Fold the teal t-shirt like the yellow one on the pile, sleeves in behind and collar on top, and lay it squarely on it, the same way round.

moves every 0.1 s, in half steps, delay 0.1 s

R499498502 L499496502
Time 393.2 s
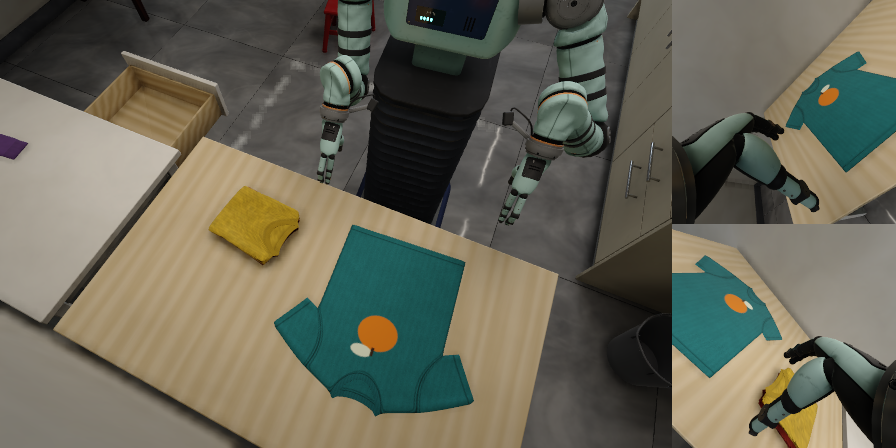C563 R494690384500600500465500406081t513490603i518589604m503590605e508698457 L587676349500600500535500594081t513510603i518411604m503410605e644681394

B504502496
B514508487
B526515475
B538520464
B546524457
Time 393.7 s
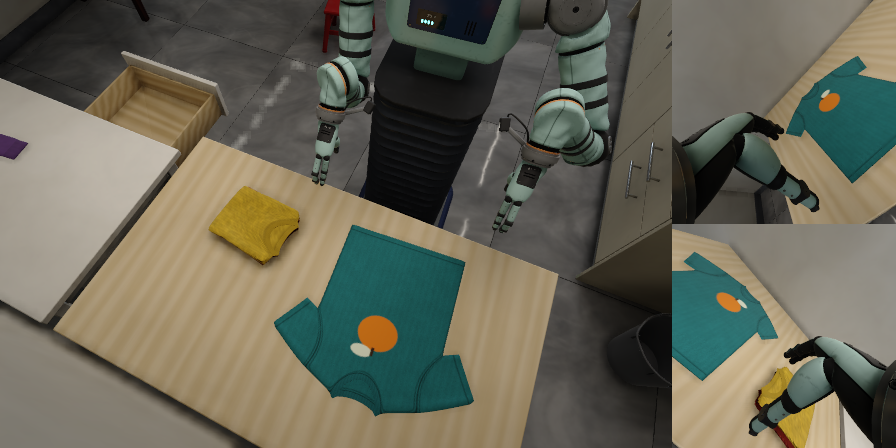C563 R490690379500600499459499409081t513490603i518589604m503590605e509698449 L580675338500600499541501591081t513510603i518411604m503410605e640681377

B551526453
L499500498 B550526453
B546524456
R498494512 B538520464
B527514474
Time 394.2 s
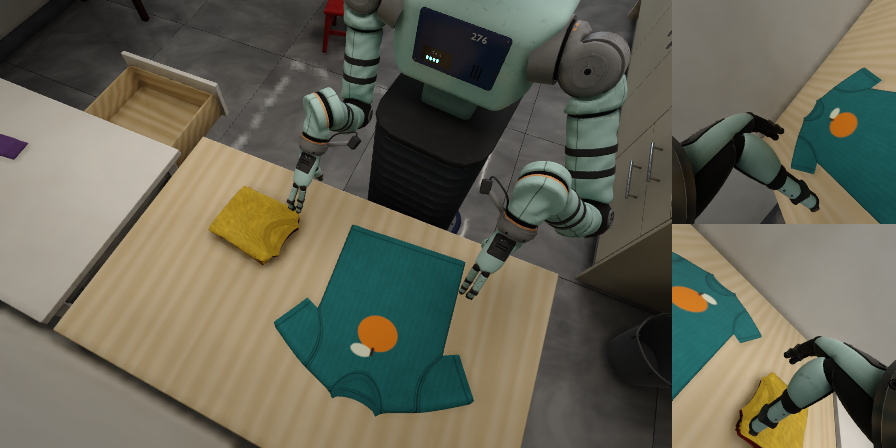C563 R478690362500600501444501417081t513490603i518589604m503590605e509698431 L560676306500600501556499583081t513510603i518411604m503410605e627681338

B514508486
hold
hold
hold
hold
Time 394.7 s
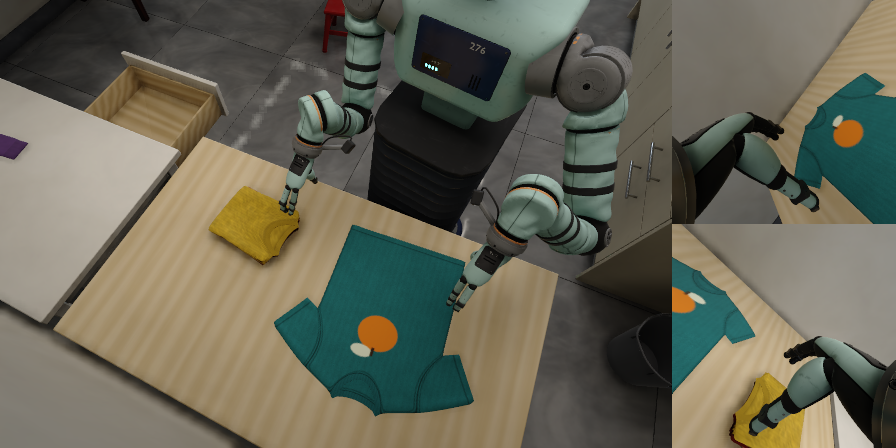C563 R476690363500600500442500418081t513490603i518589604m503590605e509698428 L557675305500600500558500582081t513510603i518411604m503410605e624681332

hold
hold
hold
hold
hold
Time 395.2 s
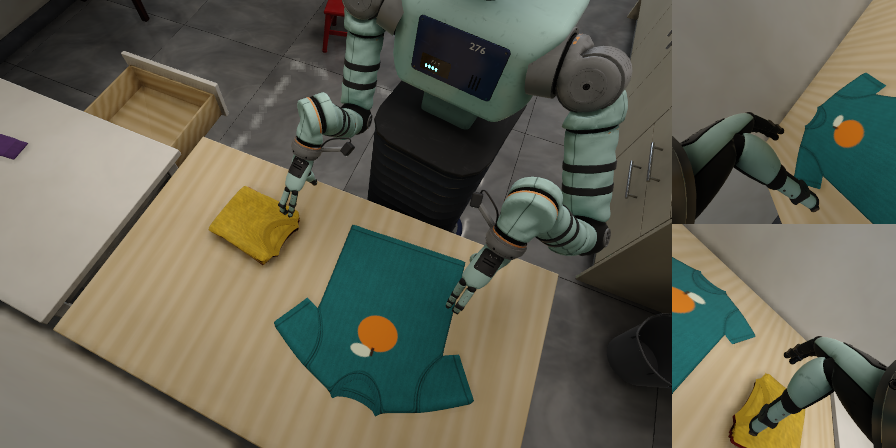C563 R476690361500600500442500418081t513490603i518589604m503590605e509698428 L557676303500600500558500582081t513510603i518411604m503410605e624681332

hold
R499502502e489504503 L499502502e509494490
R498514499e472514508 L498512499e531482474
R500526500e463528512 L498526499e543480463
R499538502e459540513 L499536502e543486461
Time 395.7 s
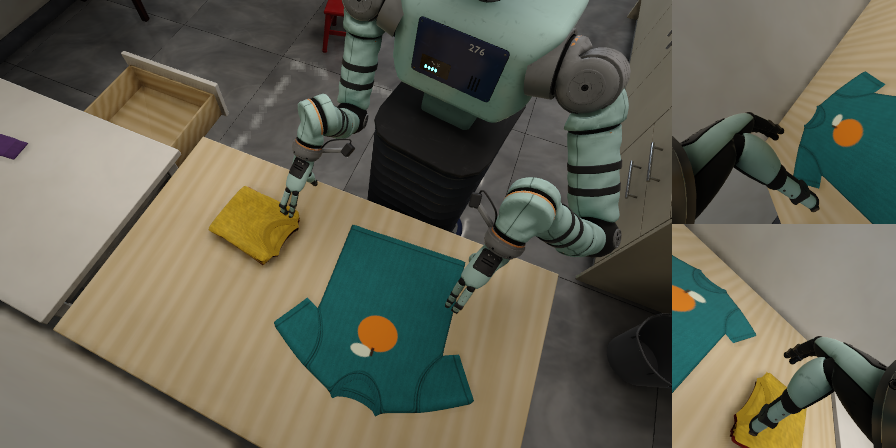C563 R476694361500600500442500418081t513490603i518589604m503590605e504701430 L557679303500600500558500582081t513510603i518411604m503410605e630678328

R499548504e456546514 L501546502e539494466
R499552504501500498500e457546516 L501552502502500501500e534500470
R499546502e464542510 L499546502e525504474
R499540502e472540504 L499540502e518506476
R501538502e474540503 L501536502500500500500e513508477
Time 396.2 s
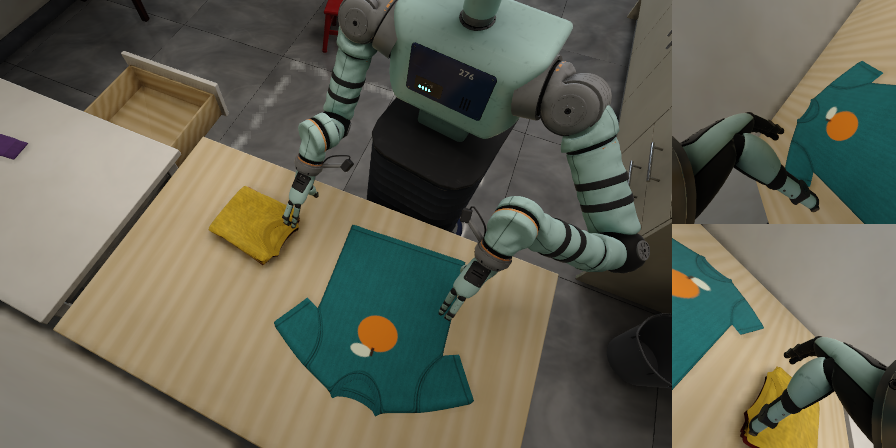C563 R476708361501600501442501418081t513490603i518589604m503590605e493713434 L557693303500600501558499582081t513510603i518411604m503410605e638679320

R501538502e475540501 L501536502e511510478
R499538502e477542499 L499536502e510510480
R499536502e478540498 L499536502e508508479
R501534502e476540495 L501534502e508508479
R499536504e471540498 L501536504e508508479
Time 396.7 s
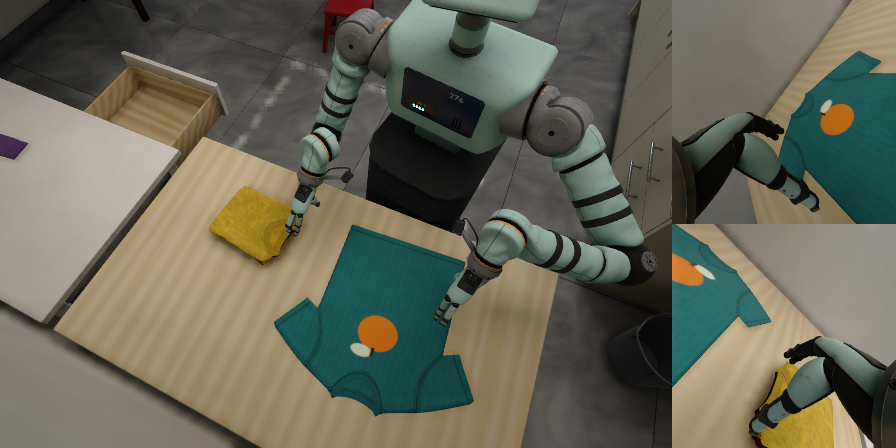C563 R476719361501600501442501418081t513490603i518589604m503590605e487725434 L557704303501600501558499582081t513510603i518411604m503410605e641681315

R499536502e479544494 L499536502e506504479
R499534502e493548488 L499534502e506500479
R501528502e501550482 L501528502e506494479
R501516502499500502500e503544476 L501514504e504486480
Re501522484 L501500504499500502500e503480489
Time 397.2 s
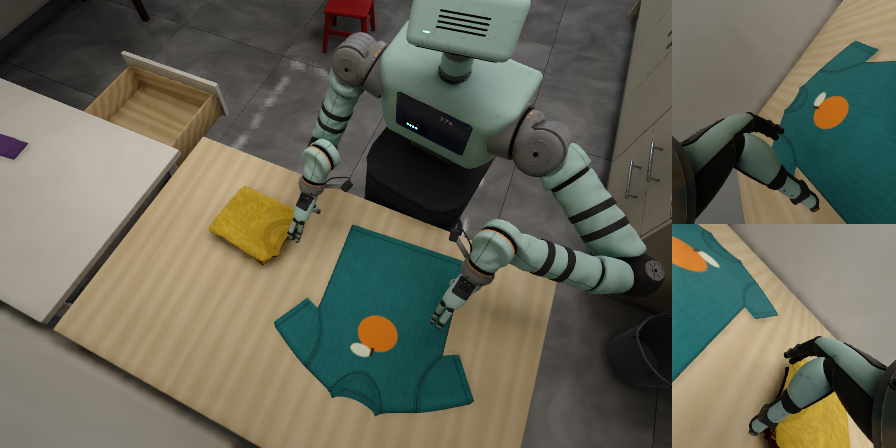C563 R476728361500600501442501418081t513490603i518589604m503590605e485737430 L557713303500600501558499582081t513510603i518411604m503410605e643680309

Le503484497
hold
hold
hold
hold
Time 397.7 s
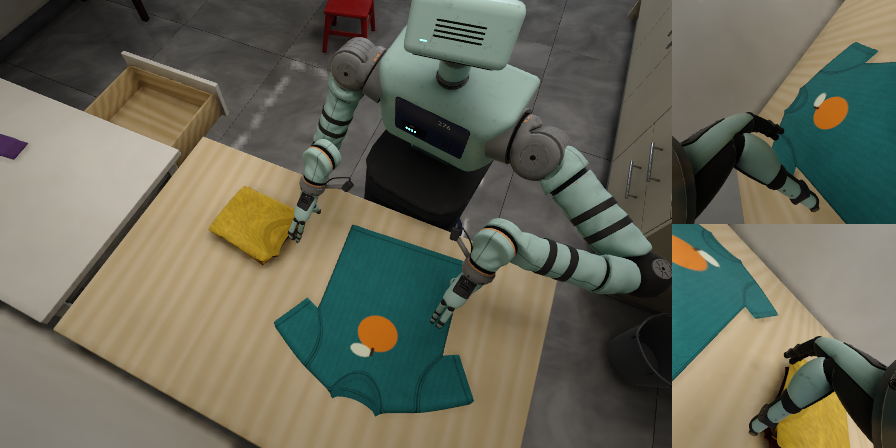C563 R476727361500600501442500418081t513490603i518589604m503590605e485738430 L557713304500600500558500582081t513510603i518411604m503410605e644678309

R514496489499492498500
R551490461495470496500
R604480425492440493500e476478449 L501498502
R660472404492410493500e470464420
R707468409491386495500e468450398
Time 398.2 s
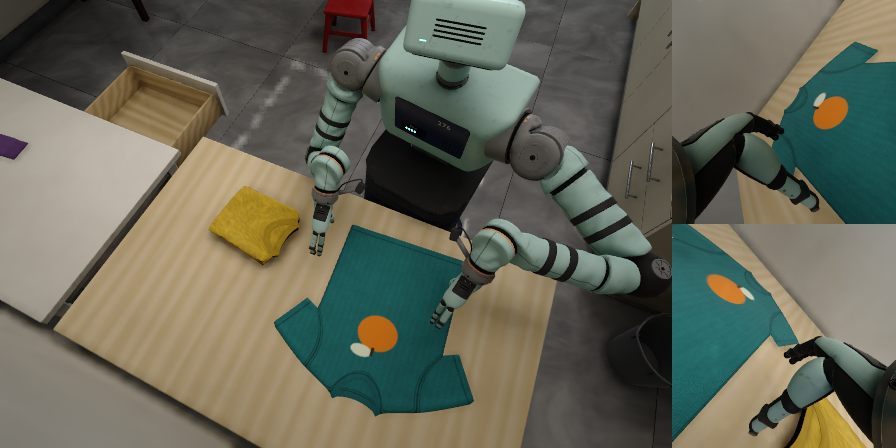C563 R498724346504600497481498402081t513490603i518589604m503590605e482733418 L557713304500600500558500582081t513510603i518411604m503410605e644678309

R733472438490374497500e468434390
R732486478492372500500e474420390
R707506512496380501500e483412397
R662526530501398504500e490410409
R613536534501420504500e495414427
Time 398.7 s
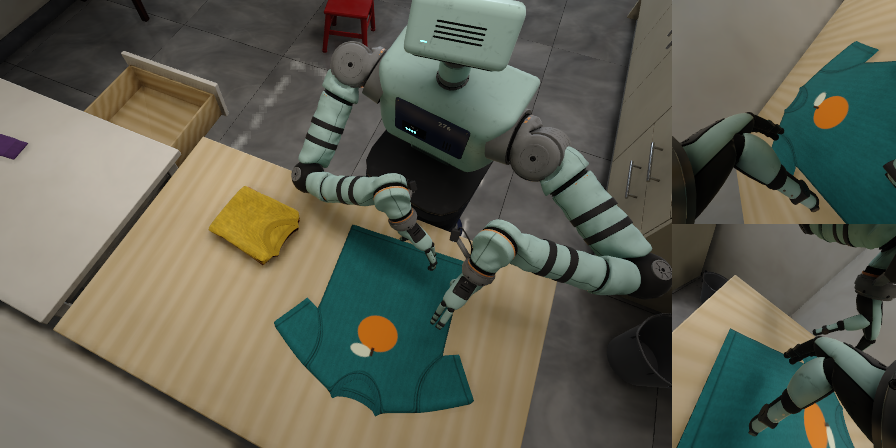C563 R554724341502600499579497439081t513490603i518589604m503590605e476711389 L557713303500600501558500582081t513510603i518411604m503410605e644678309

R572536526501444502500e497428447
R539528516501464502500e500448466
R516516509500480500500e501472484
R505504506
hold
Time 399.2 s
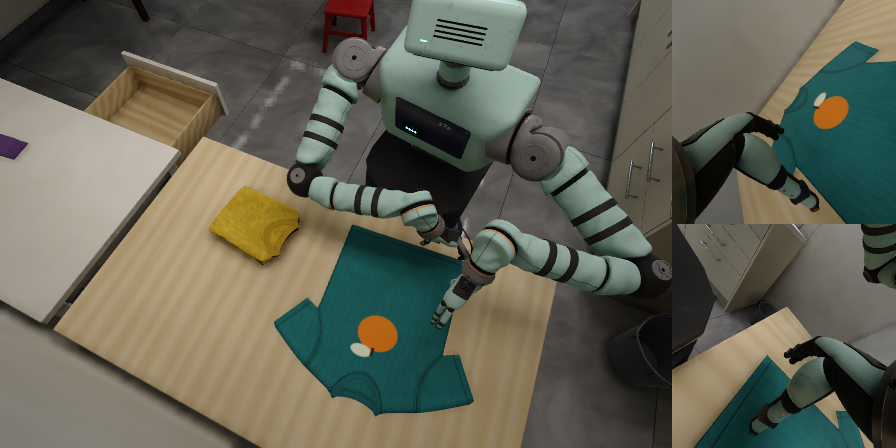C563 R564731345500600500594500466081t513490603i518589604m503590605e476699380 L557713303500600501558500582081t513510603i518411604m503410605e644678309

hold
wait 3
R501496504
hold
R499496504
hold
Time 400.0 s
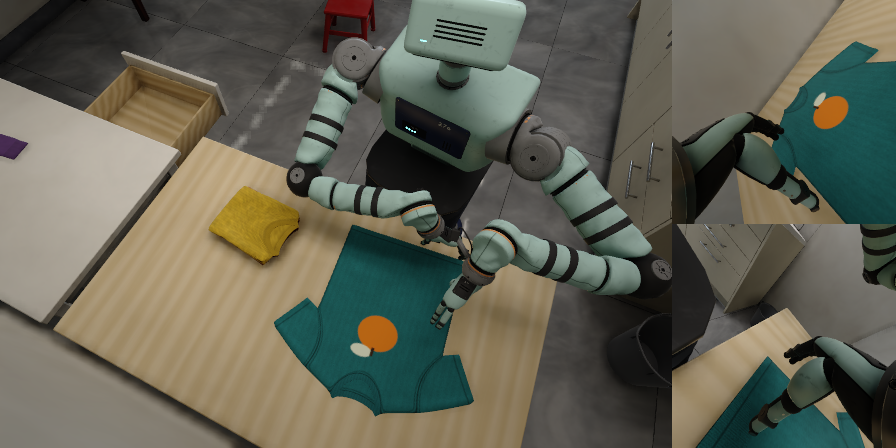C563 R564730345500600500594500466081t513490603i518589604m503590605e476699380 L557713303500600501558500582081t513510603i518411604m503410605e644678309

hold
Rt500501500 L498500499498504499500t500499500
R499498502t500508502i500495501m500497500 L495502494498506499500t500492502i500505501m500503500
R499500502t500501501i500498501m500498500 L492504491500508500500t500499501i500502501m500502500
R499502502t500501501i500498501m500497500 L491504487500512500500t500499501i500502501m500503500
Rm500498500 L488506484500516500500m500502500
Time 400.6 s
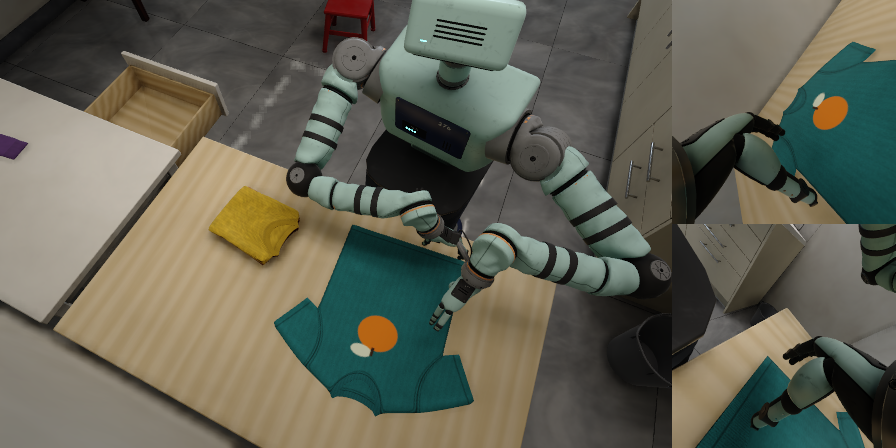C563 R564731345500600500594500466081t513494604i518586605m503588605e476699380 L556714302500600500561500579081t513506604i518414605m503412605e644679309

R501500502t500502500i500498500m500497500 L487510481500518500500t500498500i500502500m500503500
R501502502t500504501i500498500m500499500 L486512477500520500500t500496501i500502500m500502500
R499504504t500512502i500494501m500496500 L485514475500524500500t500488502i500507501m500504500
R499504504t500501500i500501499m500498500 L481514471498526501500t500499500i500499499m500502500
R499504502t500508501i500501500m500497500 L479514471498526501500t500493501i500499500m500503500
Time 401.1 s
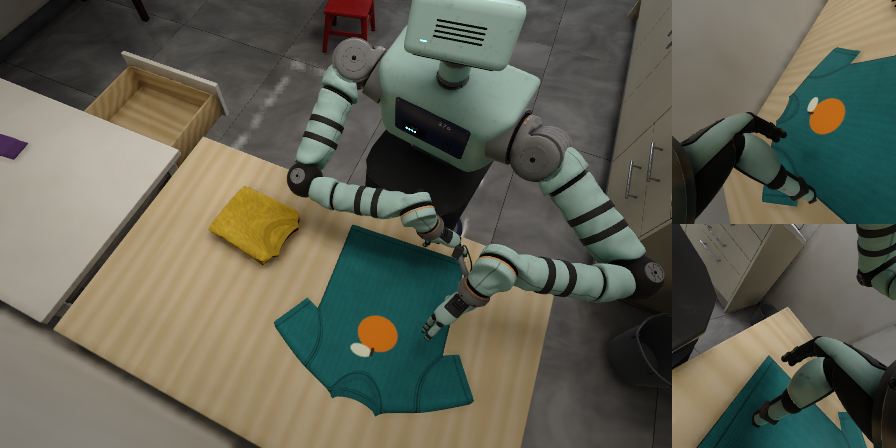C563 R564732345500600500594500466068t513500606i517578607m504584605e476700381 L552718295500600501576499565068t513500606i517422607m504417605e643684310

R499504502t500496499i500508498m500499500 L482516470500526500500t500504499i500492498m500501500
R499504504t500498499i500504498m500498500 L482516470500526500500t500502499i500496498m500501500
R501504504i500502499 L479516471498528501500
R501504502t500500499i500500499m500498500 L480516469498528501500t500500499i500499499m500502500
R499504502i500502499 L482516470500526500500i500498499
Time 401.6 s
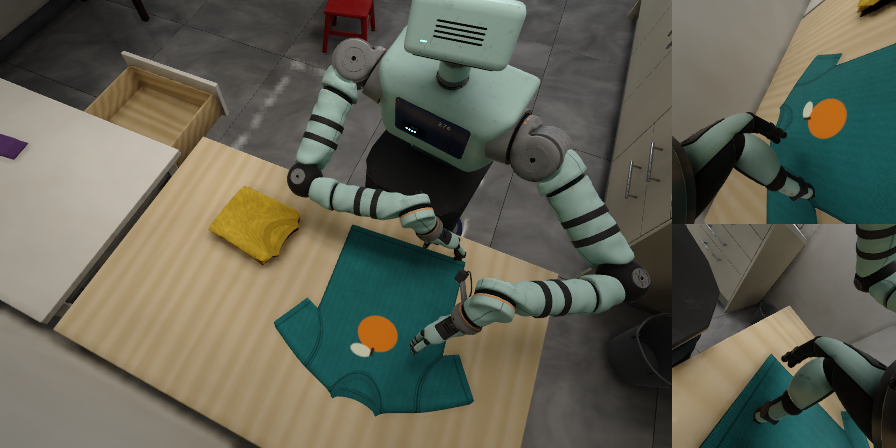C563 R564734345500600500594500466070t513498605i517581607m504581605e476701382 L547723286500600500589500546070t513502605i517420607m504418605e640688309

R499504502t500501500i500503498m500498500 L481516471500526500500t500499500i500497498m500502500
R499504502t500504500i500506498 L482514470498528499500t500496500i500494498
R499504502502500501500t500515501i500498500m500495500 L482516470498528499500t500485501i500502500m500505500
R499504504t500501500i501503498m500498500 L479516471500526500500t500499500i501497498m500502500
R499504504t500498500i501501498m500499500 L480514469500526500500t500502500i501499498m500502500
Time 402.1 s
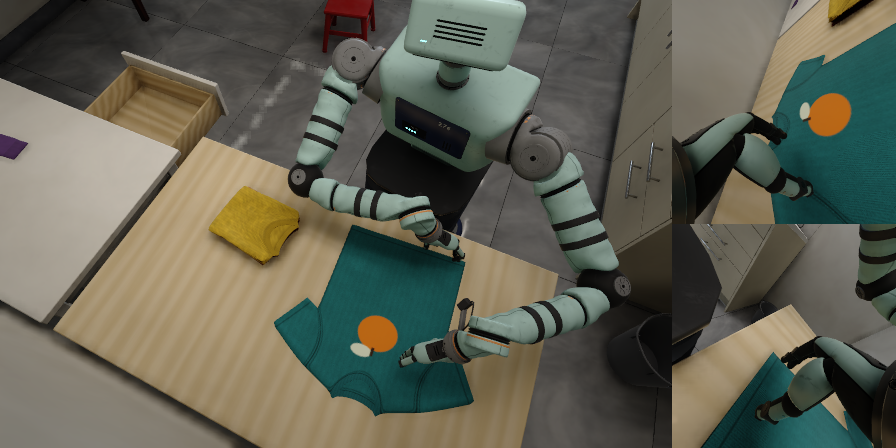C563 R564736345500600501594500466058t513507605i517577607m504577605e477702382 L542729276501600501598499519058t513493605i517423607m504423605e630693307

R499504502t500499500i500502499m500499500 L483514468498526501500t500501500i500498499m500501500
R501504502t500512500m500495500 L482516470498528501500t500488500m500504500
R501504502t500499500i500505499m500499500 L482516470498528499500t500500499i500495499m500501500
R499504502i500500499 L482514470498526499500t500504499i500500499
R499502504 L481514471498524499500
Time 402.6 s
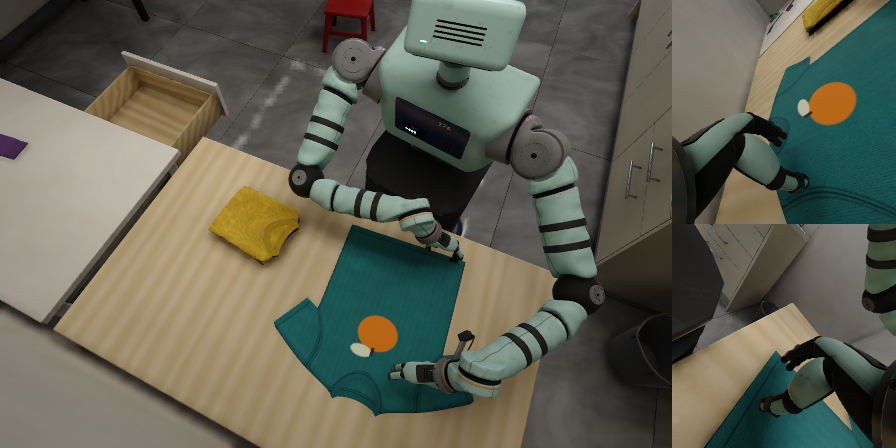C563 R564738345500600501594500466057t513508605i517581606m504575605e477703383 L537734267500600500600500492057t513492605i517419606m504425605e617696304

R499502504i500497499 L483514474498524499500
R499502502i500497499 L484510476498522499500i500503500
R501502502t501513500i500492501m500495500 L487508480498518499500
Rt500500499i500498500m499500500 L488506484498516499500
R499500504m500501500 L489504486498512499500
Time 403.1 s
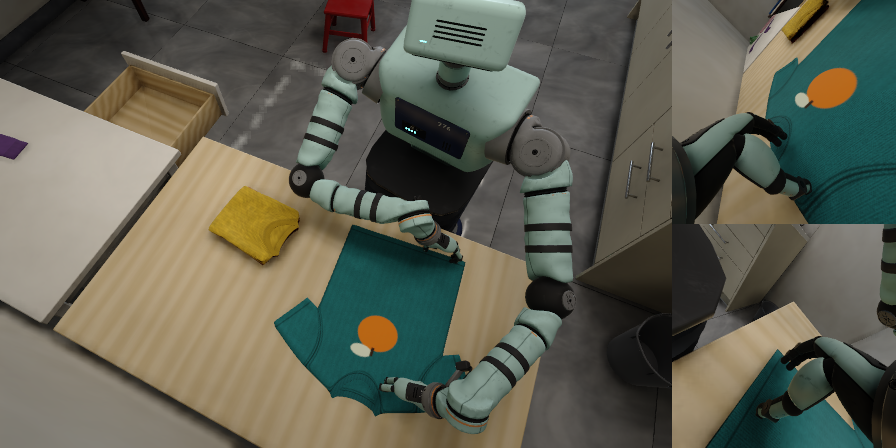C563 R564739345500600501594500466053t513509605i517574606m504573605e477704383 L532739259500600500596500472060t513497604i517424606m504424605e603695303

R499500502 L492502491500510500500
R499500502t500497500 L495502494500508500500
Ri500501500
hold
hold
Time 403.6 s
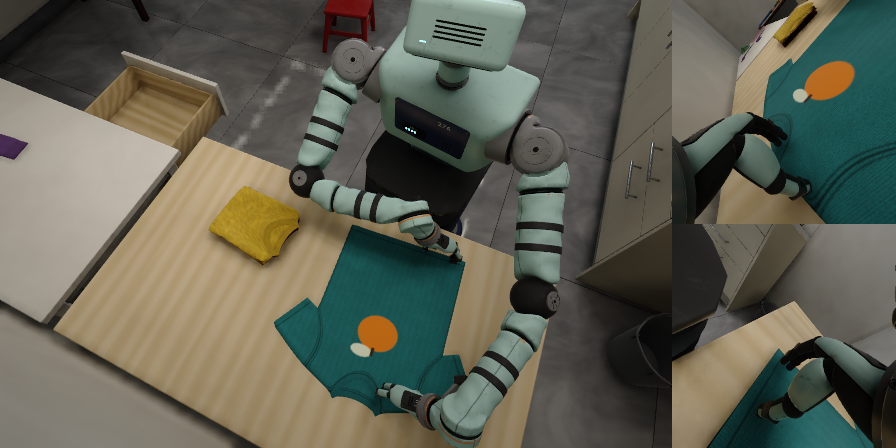C563 R564740345500600501594500466060t513503604i518575605m504575605e477704383 L531740257500600500594500465060t513497604i517424606m504424605e598694302

hold
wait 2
L501492504
L500492506
hold
hold
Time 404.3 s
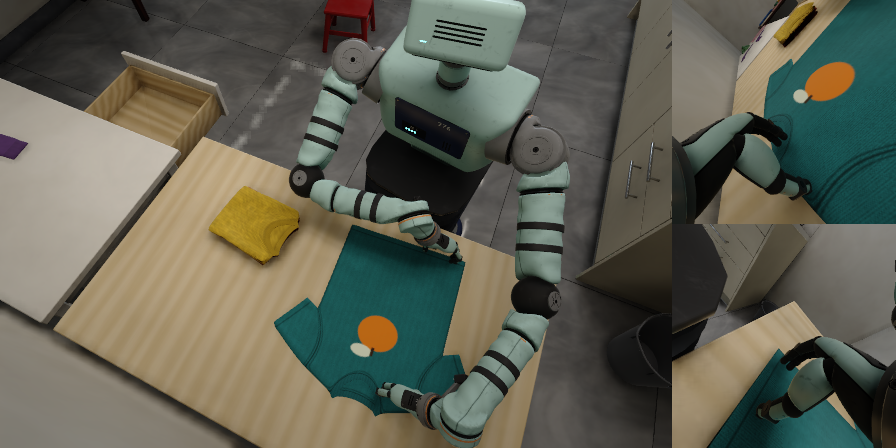C563 R564740345500600501594500466060t513503604i518576605m504575605e477704383 L531739257500600500594500465060t513497604i517424606m504424605e598694302

R499500502 L501500502
R499504502 L501502502
R501508504 L501506504
R501508504 L499508504
R501510502498502499500 L499510502
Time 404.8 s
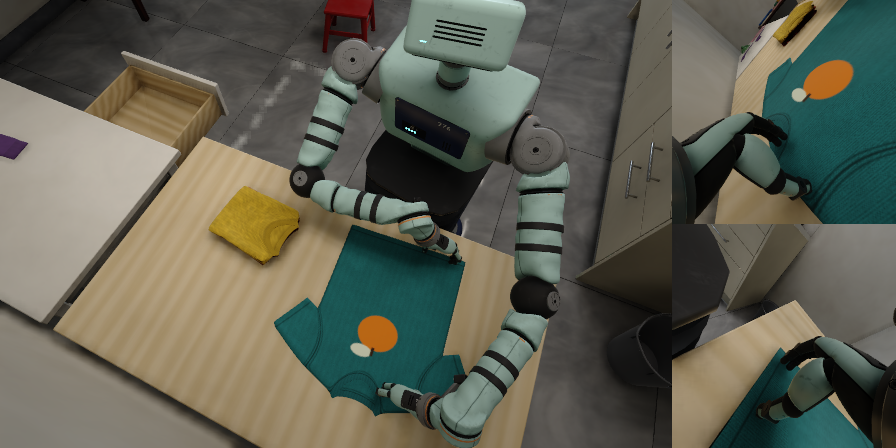C563 R564742345500600501594500466060t513503604i518576605m504575605e477705384 L531742257500600500594500465060t513497604i517424606m504424605e598694303

R499510502 L501510502
R499508504 L501506504
R499504504 L499504504
R499500502
hold
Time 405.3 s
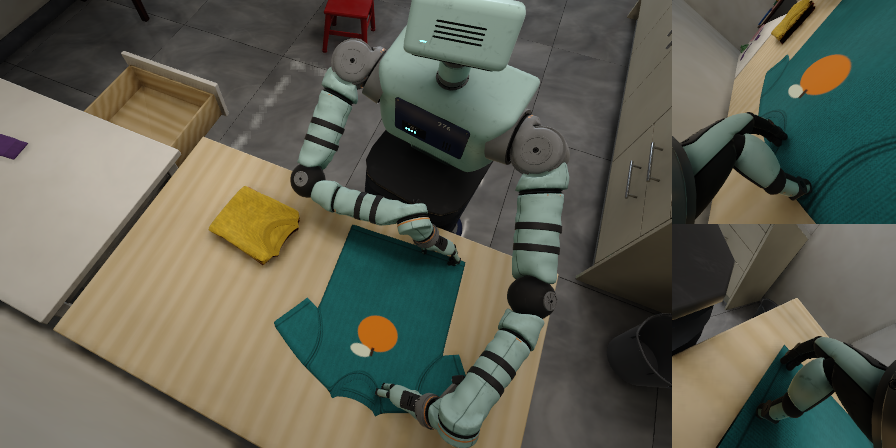C563 R564744345500600500594500465060t513503604i518576605m504575605e478707385 L531744257500600500594500465060t513497604i517424606m504424605e597695303

hold
L501496502
R501500502 L501498502
R501502502
R499504504 L501500504
R499502504
R499502502
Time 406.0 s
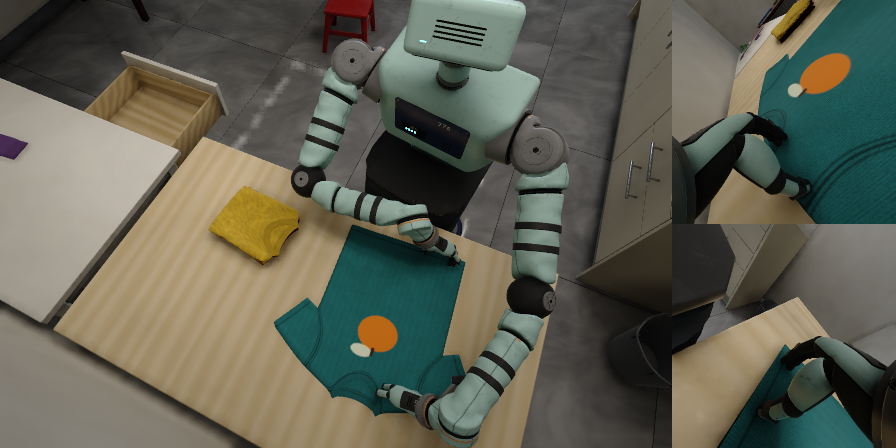C563 R564746345500600500594500465060t513503604i518576605m504576605e478708385 L531745257500600500594500465060t513497604i517424606m504424605e597696303

R499502502 L501498504
R499502502 L501502502
L499504502
R499504502 L499502502
L501504502
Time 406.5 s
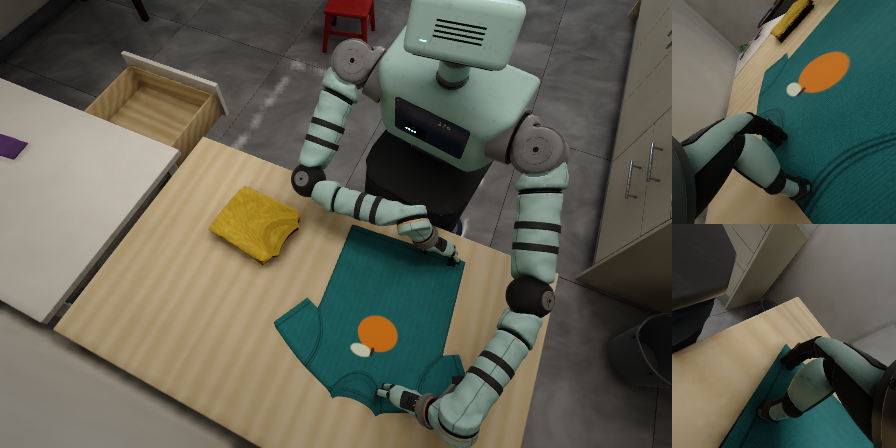C563 R564746345500600500594499465060t513503604i518576605m504575605e478708386 L531746257500600500594500465060t513497604i517424606m504425605e596696303

hold
Rm500501501 Li500501499
hold
Ri501500500
Lt499500501m499499501
L501504502
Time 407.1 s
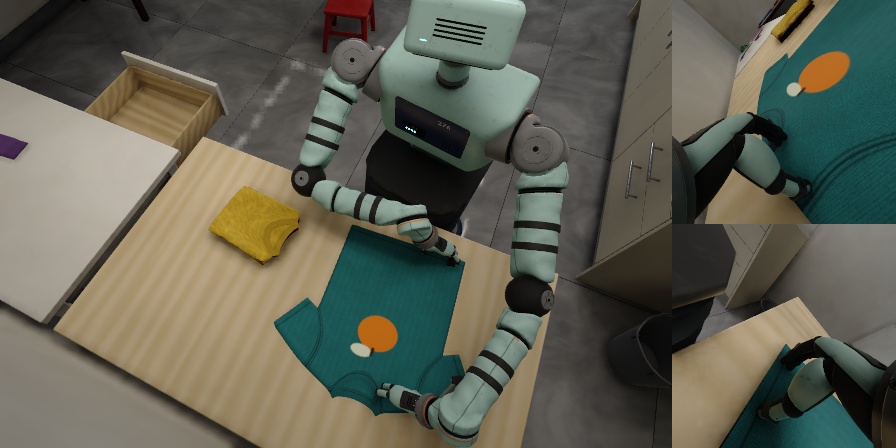C563 R565746345501600500594499465060t512503604i518575605m503575605e478708386 L531746257500600500594500465060t513497604i518425605m504425605e596696303

hold
R499502502t501501500i500500501 L501506502i501500501
Rt501503500i500498500m500499500 L501506502500500500500i500502501m500501501
R499504502t501509500i500493500m500497500 Lt500496500i500507500m500502500
Rt501519499i500487499m500493499 L502504501t501479499i500516499m500507499
Rt501526497i499483499m500490499 Lt502463493i499525496m500513498
